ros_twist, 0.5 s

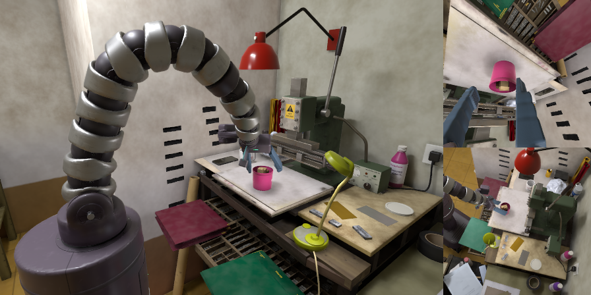R 552 225 216, 27 53 -80, -92 39 -5, 96. Camera 219 -642 594, 23 93 -30, 97 -24 -1

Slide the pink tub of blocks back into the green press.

twist: {linear: {x: 0.027, y: 0.038, z: -0.058}, angular: {x: 0.00, y: 0.01, z: 0.00}}
gripper: {position: 0.088}
